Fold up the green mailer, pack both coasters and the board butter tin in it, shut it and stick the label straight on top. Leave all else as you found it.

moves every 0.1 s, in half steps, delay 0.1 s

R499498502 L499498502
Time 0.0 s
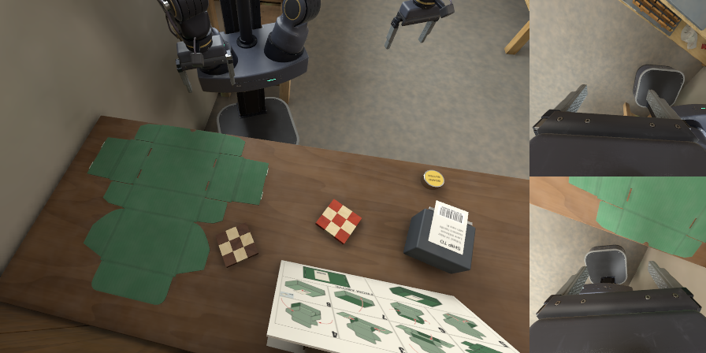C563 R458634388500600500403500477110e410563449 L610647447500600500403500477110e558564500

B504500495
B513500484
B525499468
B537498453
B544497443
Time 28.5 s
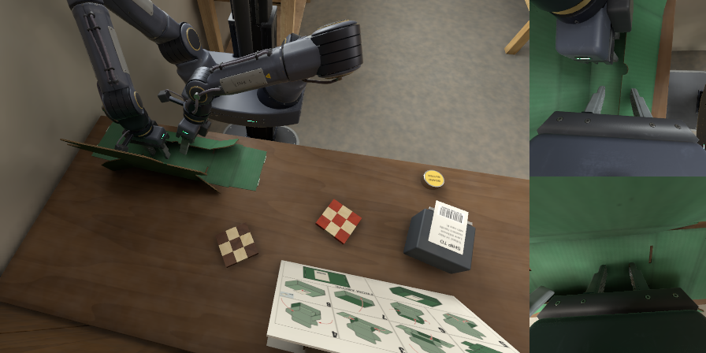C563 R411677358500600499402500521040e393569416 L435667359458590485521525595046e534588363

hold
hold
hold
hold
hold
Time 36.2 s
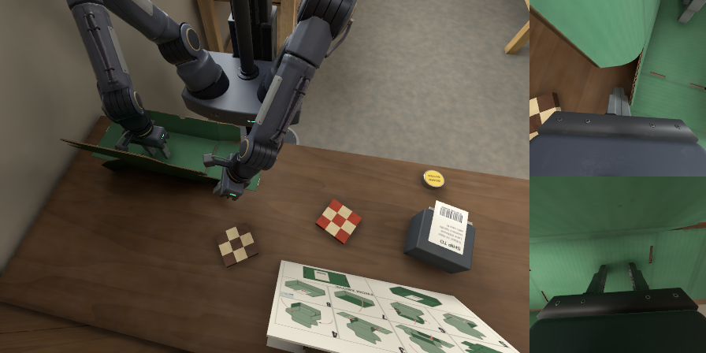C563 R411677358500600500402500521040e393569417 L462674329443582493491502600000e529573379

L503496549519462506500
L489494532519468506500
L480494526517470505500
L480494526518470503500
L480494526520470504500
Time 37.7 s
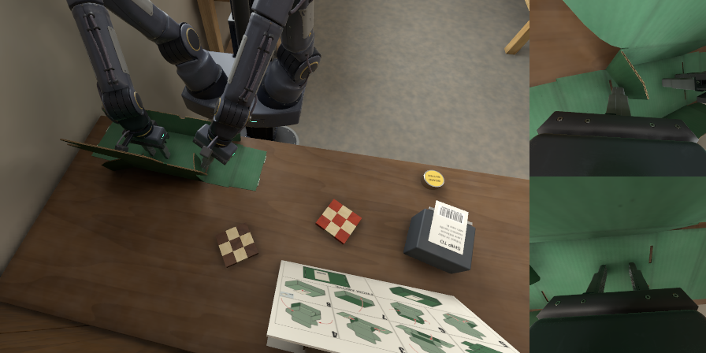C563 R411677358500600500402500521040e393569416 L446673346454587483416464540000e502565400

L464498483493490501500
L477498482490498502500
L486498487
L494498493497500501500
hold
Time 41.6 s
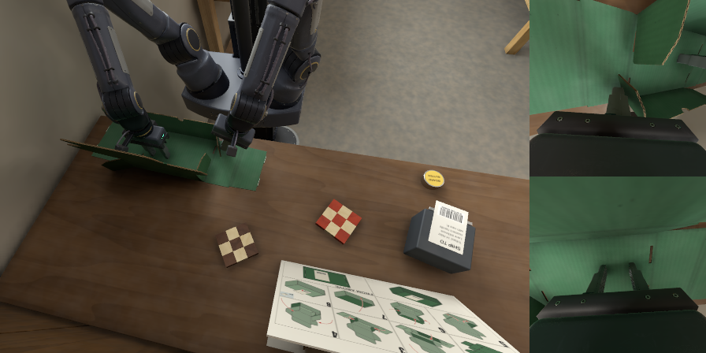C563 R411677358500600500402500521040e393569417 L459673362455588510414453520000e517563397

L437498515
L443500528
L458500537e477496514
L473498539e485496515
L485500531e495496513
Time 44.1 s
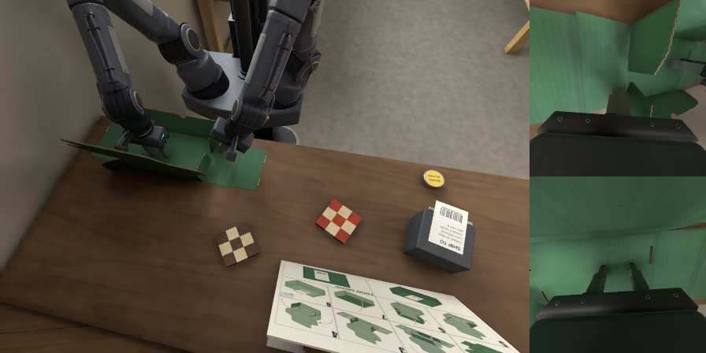C563 R411677358500600500402500521040e393569417 L460673360452587511415451520000e519564396

hold
R502508505 L502496501500500500536
R502496505 L510476498
R503482503500502500500 L519452497498504499500
R504468502 L523442497490520492500
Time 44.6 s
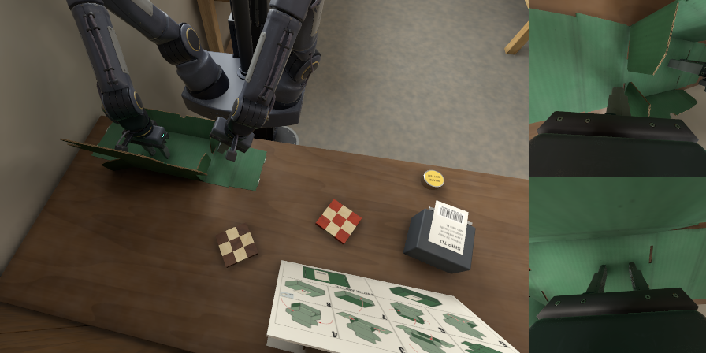C563 R411677359500600500402500521040e393568418 L461669359453587511415451520008e522562400

R504464502498502499500 L523440497482540481500
R502478501 L519440501476554475500
L511444509474560474500
L493460523472560473500e488492529
L473476539472560473500e473494528
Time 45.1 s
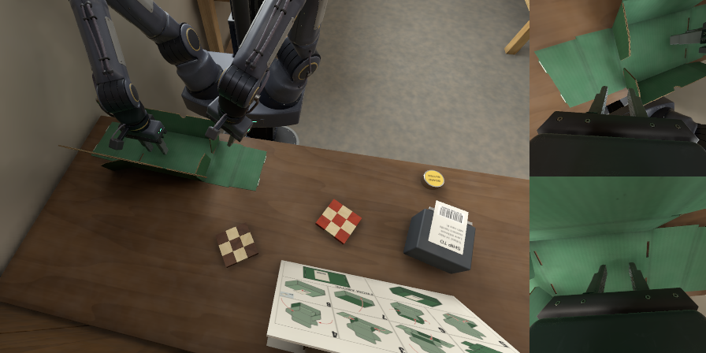C563 R411671359500600499403501522040e393567421 L466654359474596509426475563036e524560409

L461492546472560473500
L457502545472562473500
L457508545474560474500
L457510545474560474500
L457510545472560473500
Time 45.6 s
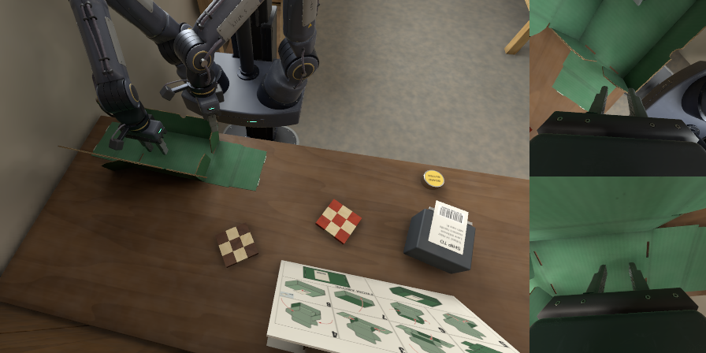C563 R411671359501600499403501522040e393567421 L455653371500599490472510595036e513559415

L457508545474558474500
L457508545479550478500
L461510540483538484500
L476524520490522492500
L492536499e467508506
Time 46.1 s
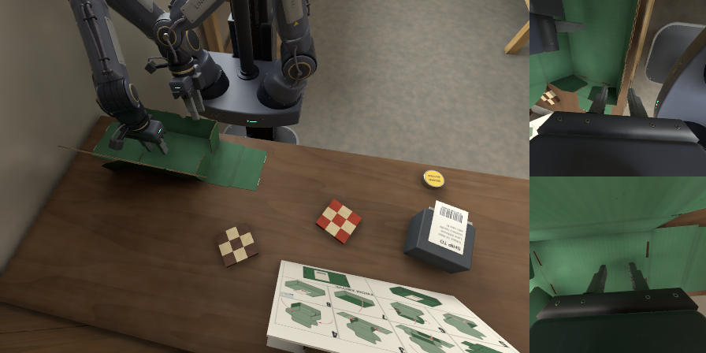C563 R411671359501600499403501522040e393567420 L443656382510594467521531593036e500561421

L499542487
L500538489
L500524494
hold
hold
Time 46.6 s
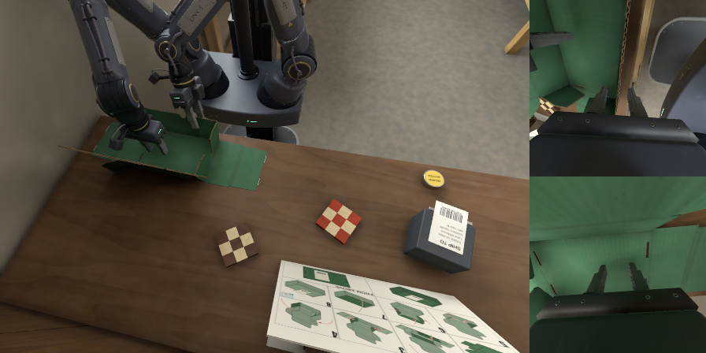C563 R411671359501600499403501522040e393567420 L442665379510594467522531593036e495562421

hold
hold
L502498501498500499464
hold
hold
hold
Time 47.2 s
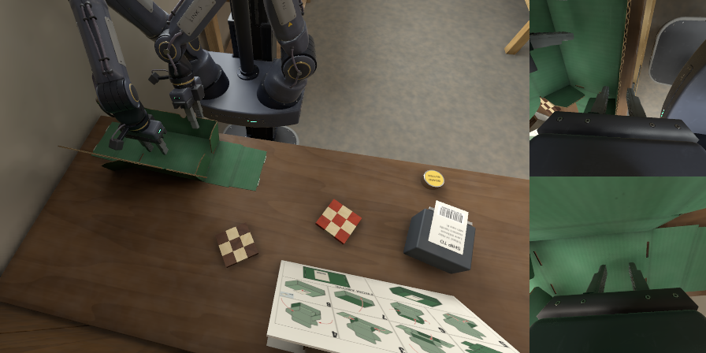C563 R411671359501600499403501522040e393567420 L442665379511593466522531592018e495562421

hold
hold
hold
R502496501
R504494502 L504496502
R512496498 L512496498
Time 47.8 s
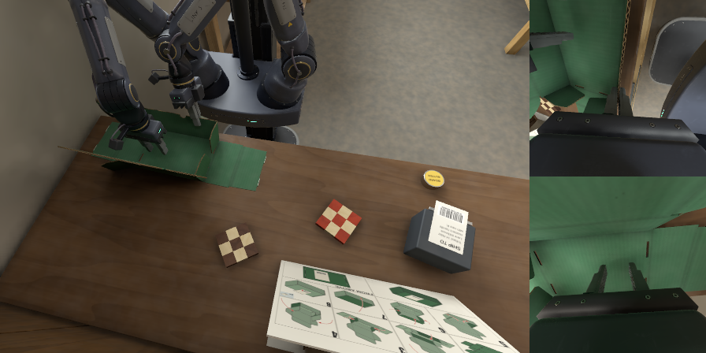C563 R411671359501600499403501523040e393567421 L442664379510593466522531592003e495562421

R524498495 L526498496
R543498490 L543498490
R560498486 L557498487
R572500483 L572498485
R575500482 L578498481
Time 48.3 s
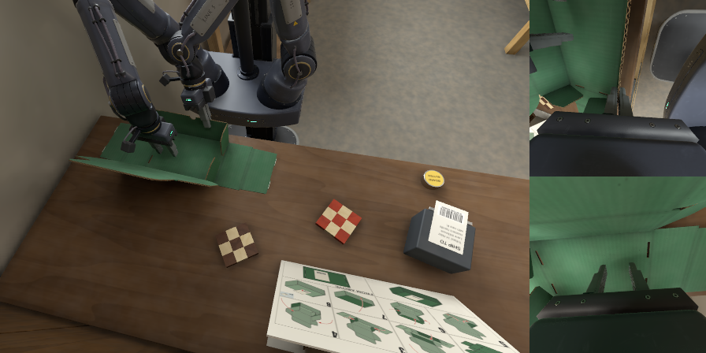C563 R426671355500600499403501522040e398568415 L457664376510594466522531592003e505560420

R572498483 L572498483
R565498484 L565498486
R548500490 L548500490
R531500494 L531500494
R514498497 L514498497
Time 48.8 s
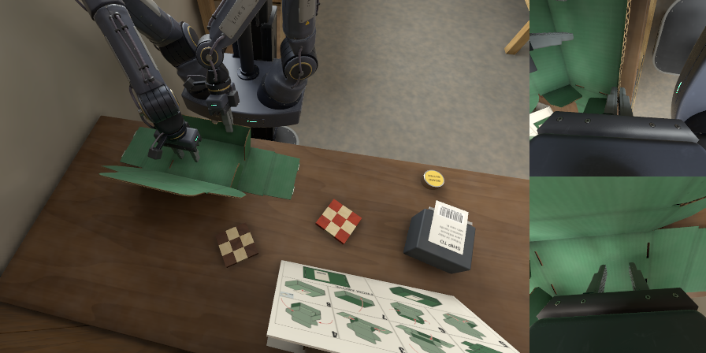C563 R439671351500600499403500523040e404569407 L470664372510594466522531592003e517558419

hold
hold
hold
Re514496502
Re532490507
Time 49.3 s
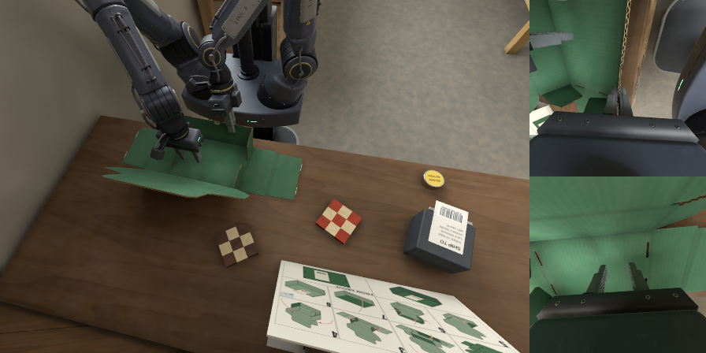C563 R439671351501600499403501523040e405569408 L470664372510594466522531593003e517558419

R501498503500500500500e539488510
Re539488510
Re540490508
Re541492506 L501500503
Re541494506
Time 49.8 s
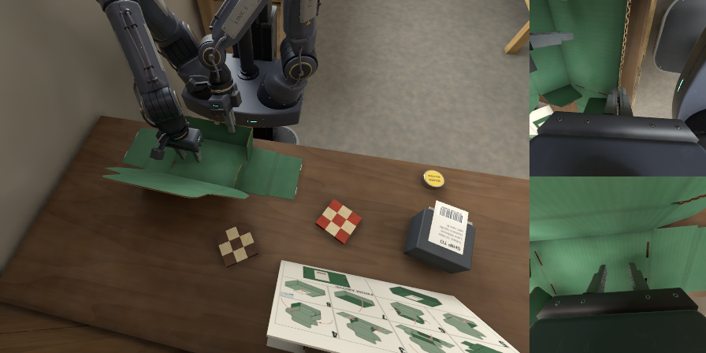C563 R439671351501600500403501522040e416566410 L470664372510593466522531592003e517558419

Re543494507
Re538496507
hold
hold
hold
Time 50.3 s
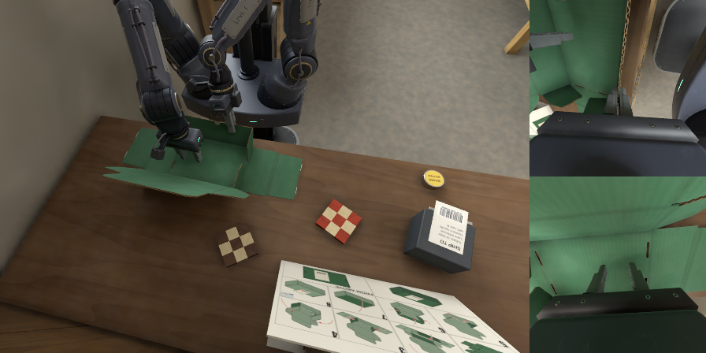C563 R439671351501600500403501522040e423565412 L470664372510593466522531592003e517558419

R500500500500500500460 L499498502500500500538
hold
hold
R501498503
hold
hold
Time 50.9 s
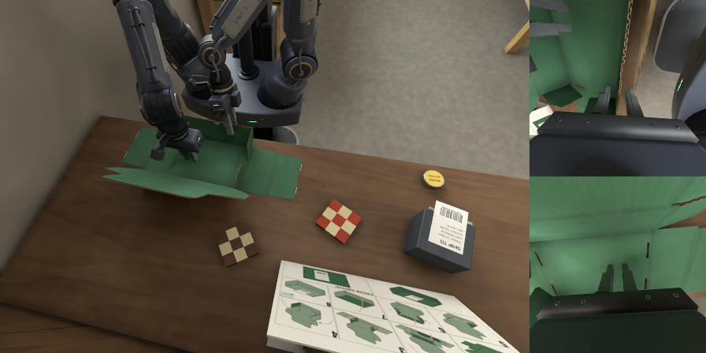C563 R439671351501600500403501522000e423565412 L470664372510594466522531593040e517558419

R489496506497492501500 L503494503500498500500
R454492516490466498500 L502474510502496501500
R422488526482442497500 L502456512503486503500
R408486528478432495500 L500452506503462508500
R409486520480430496500 L498458495505442513500
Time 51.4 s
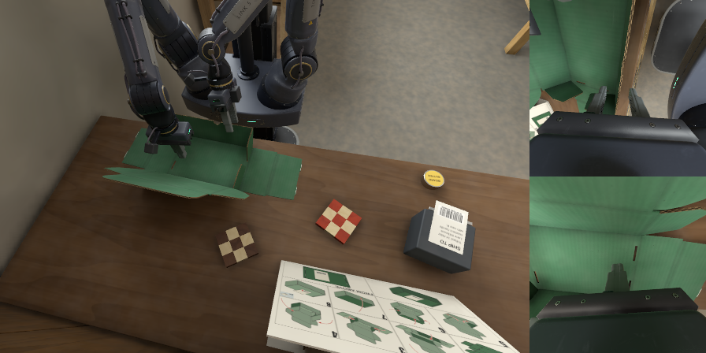C563 R427669355504599491400503492000e409562422 L470658374511594469513530595041e522558420

R410490503479430498500 L491472475508434516500
R416496482479432498500 L489488459511432515500e460502487
R422502458480430496500 L488496451509430515500
R432506439480430496500 L488500451507432514500
R440508431479430498500 L490502452508432516500
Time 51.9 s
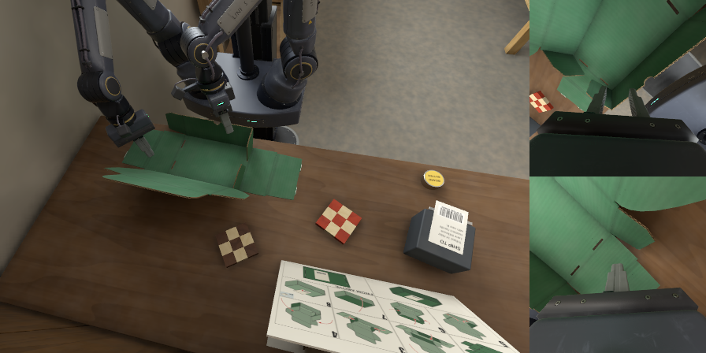C563 R404668349519596479427499432000e394566423 L468653364513598484449520584041e513559416

R452508428478438495500 L491508455508434516500
R481510422480460485500 L493520460508432516500
R512510425484480476500 L494532469506434516500
R543510444486488472500 L496540479507440514500
R553506468487492475500e481528473 L497544488506454511500
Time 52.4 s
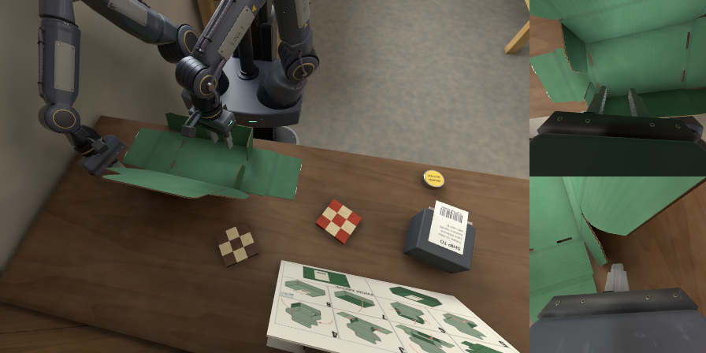C563 R398671329541587474458493410000e383578409 L465659353504600498407504537041e505562408

R536502487491496485500 L500548489502474505500
L500548489
L499548491e470514479
L501546492499502502500e472514479
R502500501 L500534496
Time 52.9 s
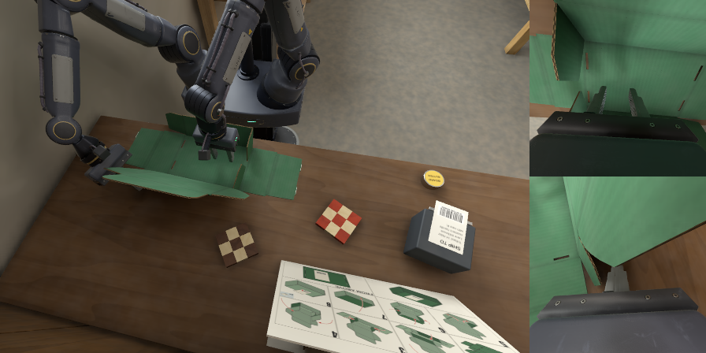C563 R404672326550582471460492409000e382579408 L464673350500600500402500522041e497566402

L500524500
L501522503
L501518503
L503512503
hold
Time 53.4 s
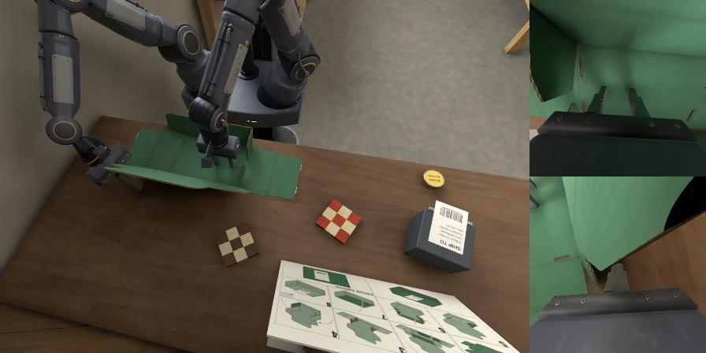C563 R404672326549582471460492409000e382579407 L464677349500600500402500522041e495567400

hold
hold
R503502529503504499500
R504506558505512498500
R502506568507514499500
R505506565508516497500
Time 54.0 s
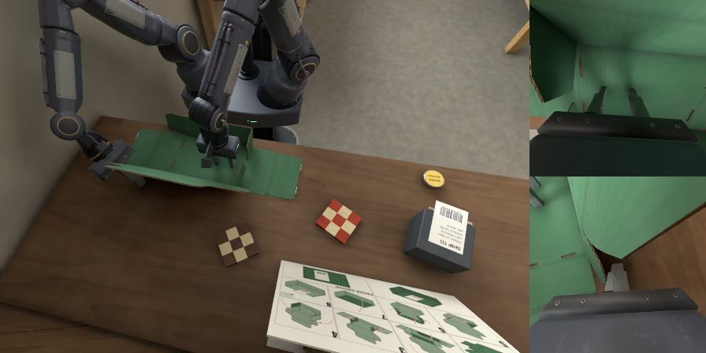C563 R404673334549582470455494411000e382576414 L464677349500600500402500522041e495567400

R513502551509522493500
R520496535511526489500
R526494526512530488500
R529494525512532488500
R529494523514532487500
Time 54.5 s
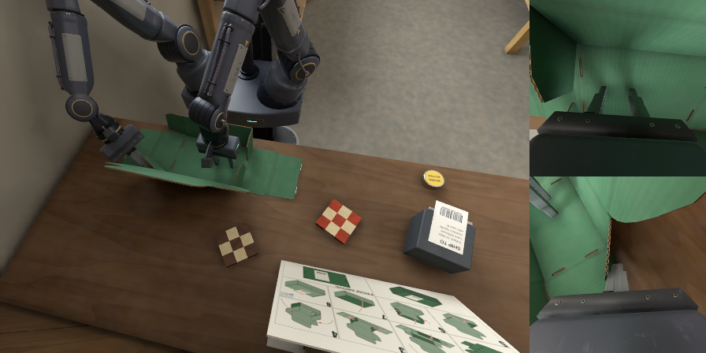C563 R409673346548581466432509427000e384571422 L464677349500600500402500522041e495567400

R528496521517534485500
R526498520519536486500
R529500519521536487500
R531498513522538490500
R534498506522538494500
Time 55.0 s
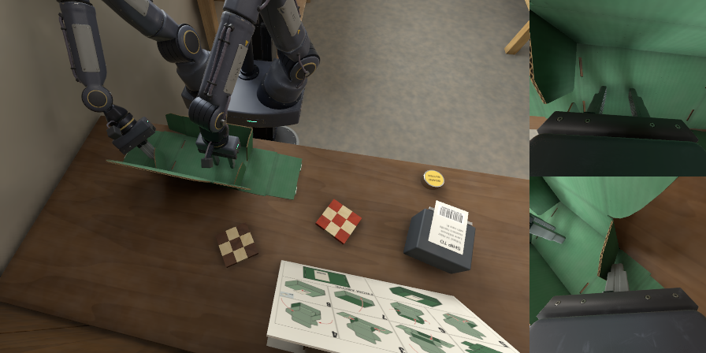C563 R417673350546581464414529458000e389568425 L464677349500600500402500522041e495567400

R536498502523538497500
R534498501523538497500
R533498494519536497500
R531498487513532499500
R529498484511530500500
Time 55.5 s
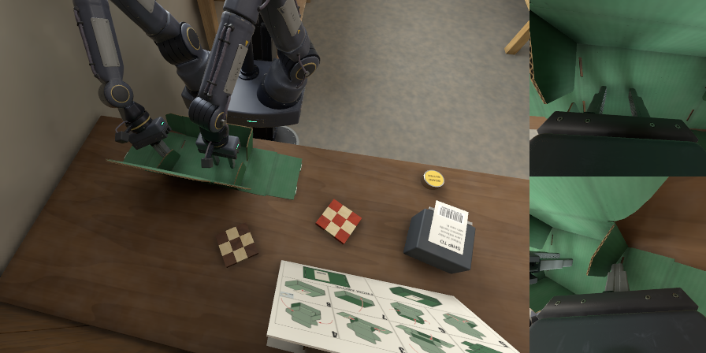C563 R425673349535587466407536495000e398565423 L464677349500600500402500522041e495567400

R529498482509528499500
R527500477500518500500
R523500471492506503500
R515498474490500502500
R510498482
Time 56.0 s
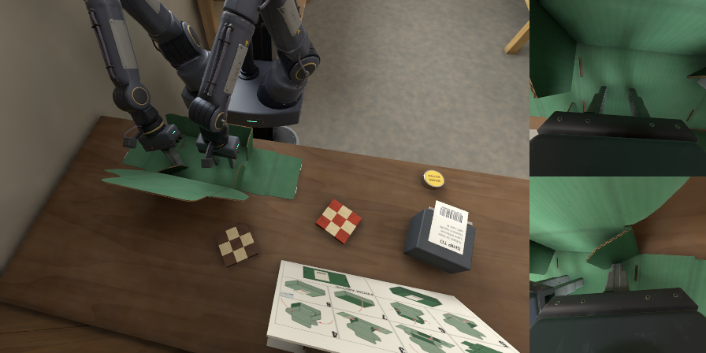C563 R432673343529587461407535508000e404565418 L464677349500600500402500522041e495567400

hold
R503498499498500499500
hold
hold
hold
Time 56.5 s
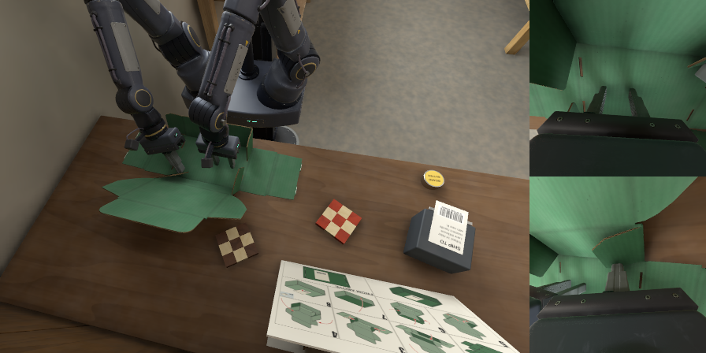C563 R432673342530586459407535507000e404565418 L464677349500600500402500522041e495567400

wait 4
R498500506500498500500
R484496528504492500500
R466494551507484499500
R457496545498470499500
R455498529484458502500
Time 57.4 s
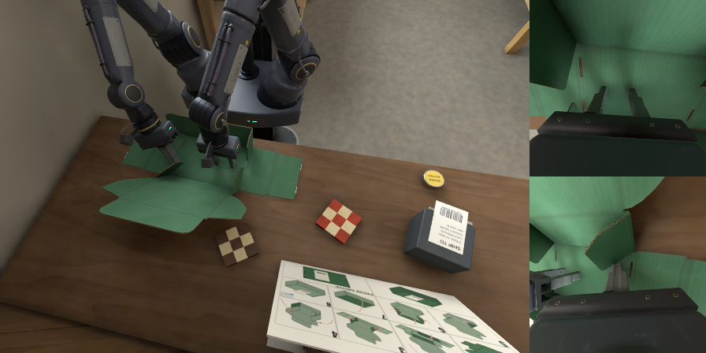C563 R425672349535587465407536495000e397565423 L464677349500600500402500522041e495567400

R455500520480454502500
R453500524481458503500
R452500547498482504500
R449500574516508504500
R450500587524522504500
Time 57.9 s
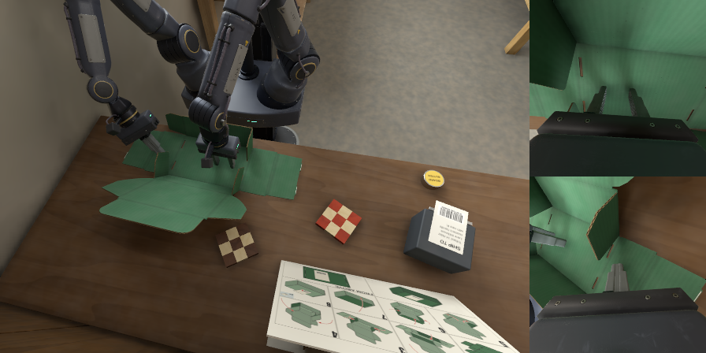C563 R411672361541586468410533472000e390565433 L464677349500600500402500522041e495567400

R456502590526524505500
R470502596528524505500
R490500602528524505500
R515500599528524505500
R538500590528524505500
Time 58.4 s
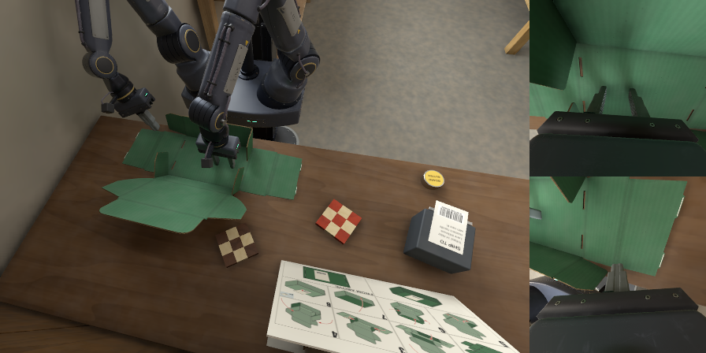C563 R407673389531594484405532504000e395563451 L464677349500600500402500522041e495567400

R562496565528524505500
R571494528524522506500
R540500487514514502500
R503506456
R483510443502500496500
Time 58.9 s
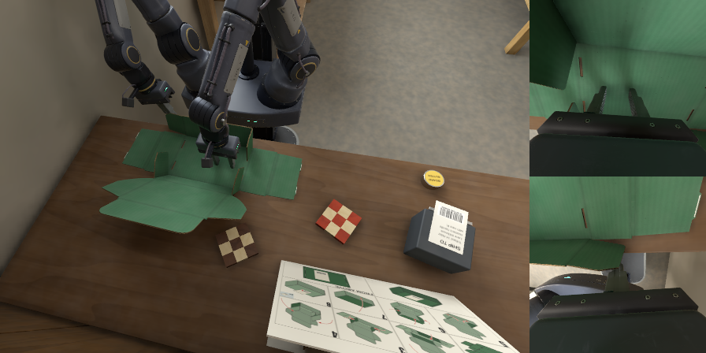C563 R416673390527596494406528521000e394563451 L464677349500600500402500522041e495567400

R484510441500500496500
R500500439497500488500
R517492438495500481500
R529492441494500478500
R536496446494500478500
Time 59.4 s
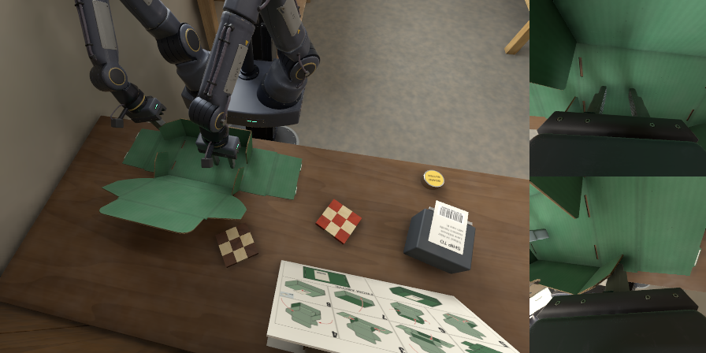C563 R418673374540591492411541520000e392564434 L464677349500600500402500522041e495567400

R545500456494500482500
R554500469495502487500
R562498487
R564498503499500497500
R553498514
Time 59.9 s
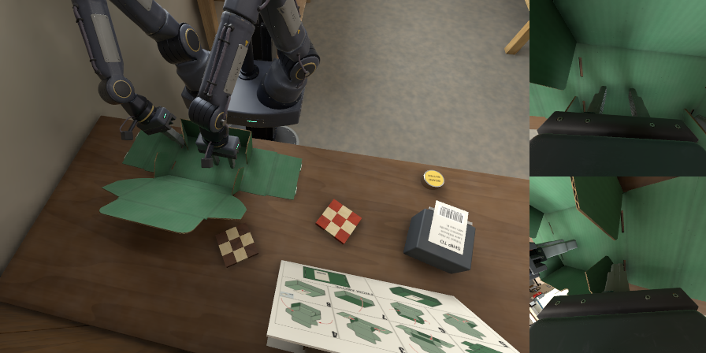C563 R434673368549587489415550519000e392566427 L464677349500600500402500522041e495567400

R539500521
R526500520
R517498516
hold
hold
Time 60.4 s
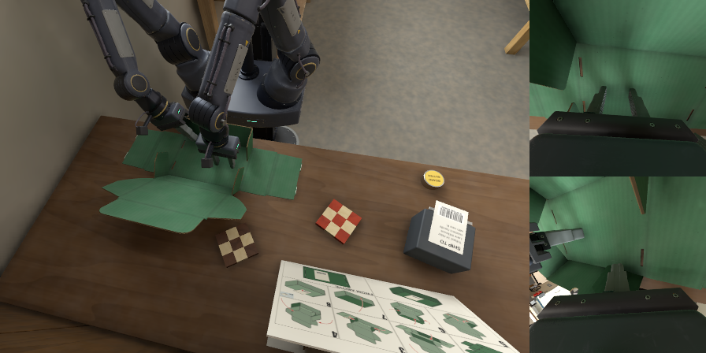C563 R438673371549587489416550519000e393565429 L464677349500600500402500522041e495567400

hold
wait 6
R498500499
R474496485
R445494470
R423496483501500503500
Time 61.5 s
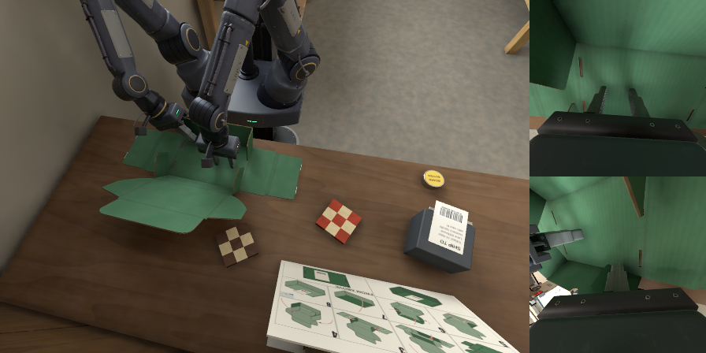C563 R434672369549586489416550519000e392566428 L464677349500600500402500522041e495567400

R413498500
R443500506
hold
R502500501501500503500
hold
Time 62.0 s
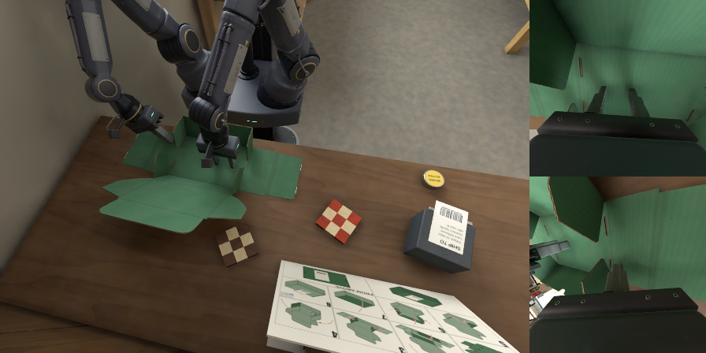C563 R420672368548587490415549519000e390566429 L464677349500600500402500522041e495567400

hold
hold
R499470493501500509500 L498470506490500502500
R495440487503500519500 L494430508478500506500
R495426487504500521500 L495402511473500508500
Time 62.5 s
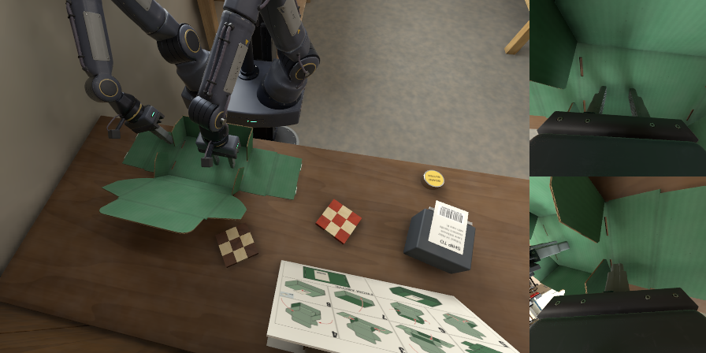C563 R419668366543590490413545519000e392564433 L463673350499600495402500522041e499563406

R495432487506502522500 L503404508474500506500
R495436476506502522500 L529422493474500504500
R497444466504500521500 L561446484474500504500
R499464450504500521500 L584470477474500506500
R503482441506500522500 L584496477476500505500
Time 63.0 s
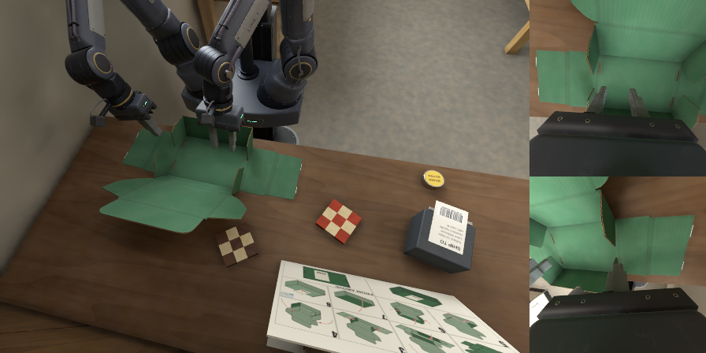C563 R418650358522597495405523522000e396563432 L474652348492594467402500522041e521558421

R505492432506500522500e528508427 L554536486486500503500
R503498432504500521500 L519570497
R501514442504500521500 L502584501
R502526455502500520500 L501578503
R503526473501500513500 L501558503
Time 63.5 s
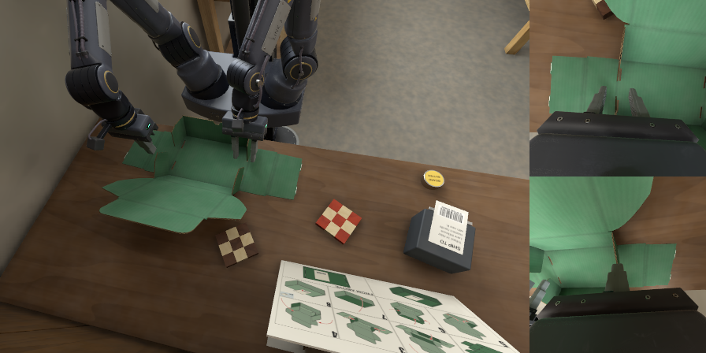C563 R418652342504600500403504523000e404567413 L481667346491592462402500522041e514559416

R502520494 L501534503
R506514516 L499518497
R512510529 L498512490
R514508534 L497508486
R514508534 L497508486
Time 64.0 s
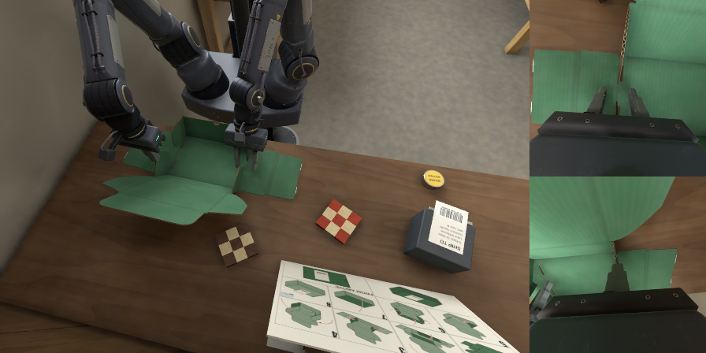C563 R420656344500600499403500523000e404566415 L480674344491592462403500522041e509560411

R515512532 L497508486
R514514530 L497510488
R510512522 L499510491
R507510514 L500508496
L501506498
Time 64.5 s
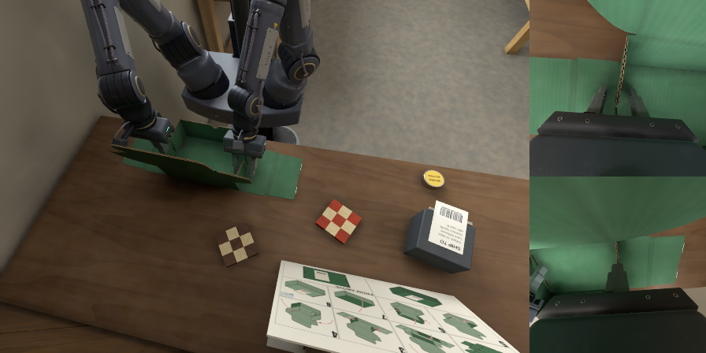C563 R423658350500600500403500523000e404565418 L480676340491592462402500522041e507562407

L501506498497500501500
hold
hold
L502506501498500499460
hold
hold
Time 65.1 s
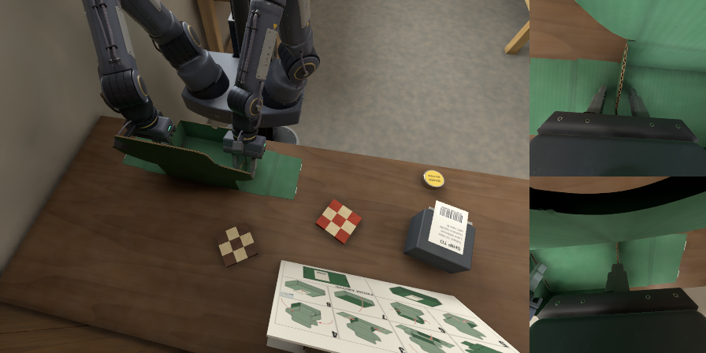C563 R423659351500600500403500523000e404565418 L480676340491592462402500522041e507562407

hold
hold
hold
hold
hold
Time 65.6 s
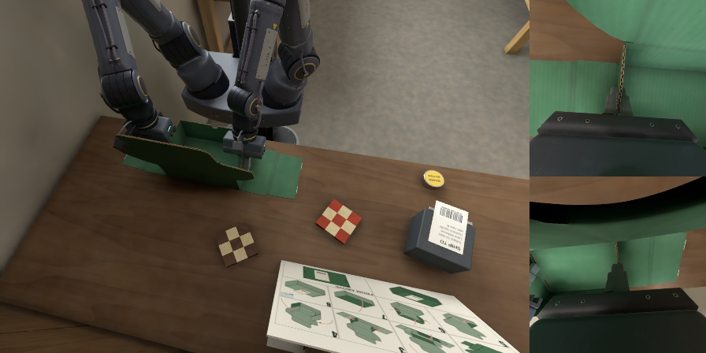C563 R423659351500600500403500523000e404565418 L480676340491592462402500522003e507562407

R495498502
R464482509
R432468517
R418484524
R414514529
R417536532
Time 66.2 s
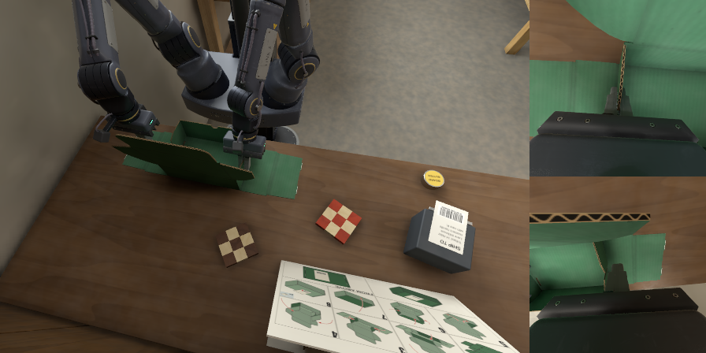C563 R408656355500600499403500523000e398564426 L480676340491592462402500522003e507562407

R421542534
R422548536
R424548535
R422546535
R427542530
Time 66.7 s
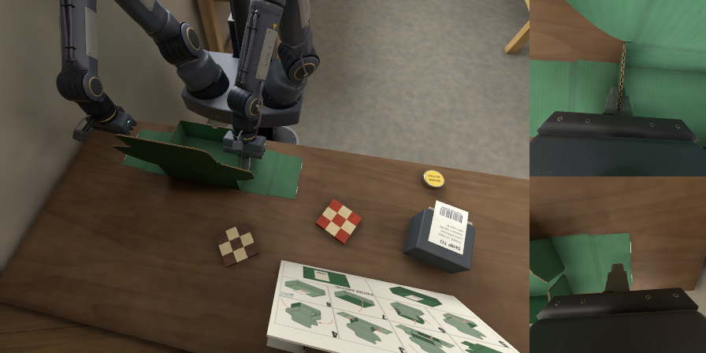C563 R386669364500600500403500522000e393565428 L480676340491592462402500522003e507562407

R457526521
hold
R502498501
hold
hold
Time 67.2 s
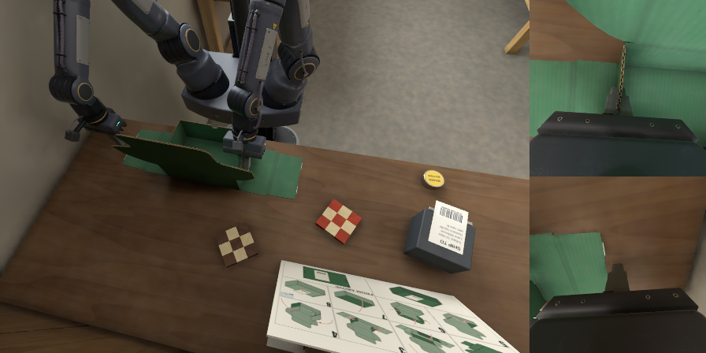C563 R378673367500600500403500523000e392566427 L480676340491592462402500522003e507562407

hold
R504506500 L502506501498500504500
R506514496 L502506501500500506500
R507516494500498500500 L502506501500500506500
R507514494 L502506501500500506500
R510508496
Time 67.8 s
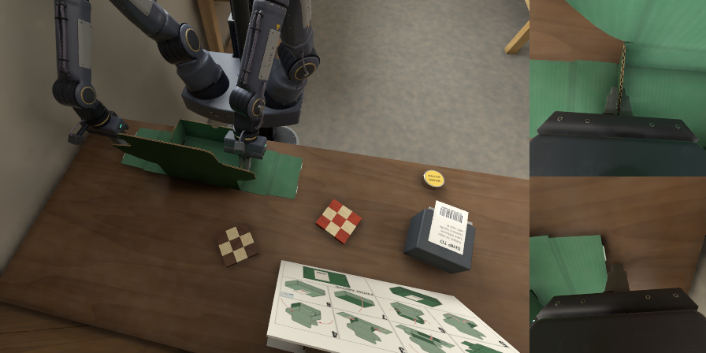C563 R379677366500600500402500522000e391567424 L480676340488592462403496522003e510561406

R516502498
R516498498 L502506501499498502500
R512498498
R508498501
R508496501
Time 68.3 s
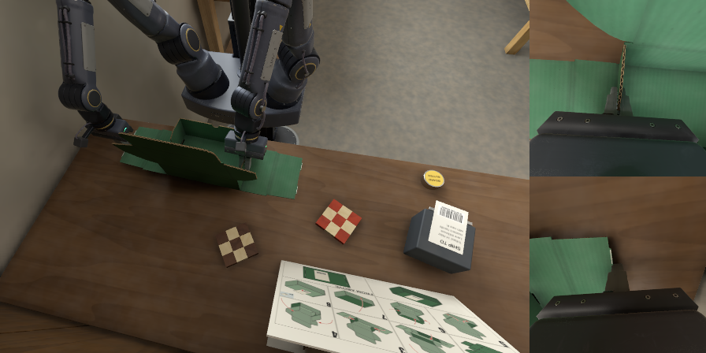C563 R382677365500600500402500522000e392567423 L480676340488592462403496522003e510561406

R509488499 L502506501498500499500
R511478500 L502506501497500497500
R513470499 L501506503498500495500
R516460498 L499506502497500497500
R526444496
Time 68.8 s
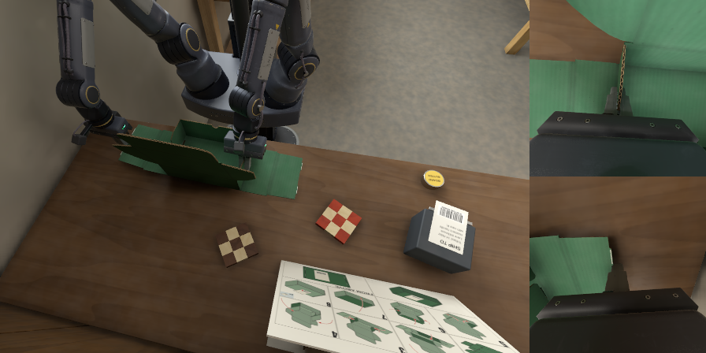C563 R384671365500600500402500522000e393565427 L480676340491592462402500522003e507562407

R537432494
R550426491
R559426488
R573430485
R584436481
